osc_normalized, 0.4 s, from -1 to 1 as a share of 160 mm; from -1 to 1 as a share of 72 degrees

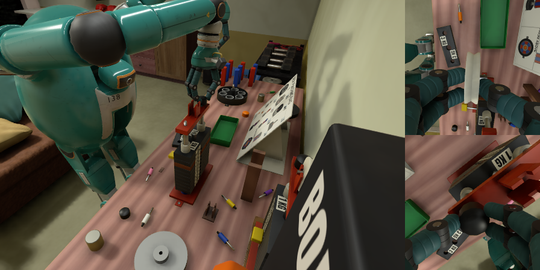R 462 1 320, 0 -12 -99, -56 -83 10, 23, tips 0 -20 145, 12 19 147, -12 20 146. L 414 214 412, -3 0 -100, 100 -1 -3, 9, tips 0 12 145, 12 -13 146, -12 -13 146. Base. Camera 675 -569 623, -28 75 -60, 93 37 4

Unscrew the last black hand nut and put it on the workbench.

[-0.034, -0.061, 0.201, 0.015, -0.026, -0.247, 0.87, 0.000, 0.000, 0.000, 0.000, 0.000, 0.000, 0.000, 0.000, 0.000, 0.000, 0.000, 0.000, 0.000, 0.000, 0.000, 1.00, 0.000, 0.000, 0.000, 0.000, 0.000, 0.000, 0.000, 0.000, 0.000, 0.000, 0.000, 0.000]
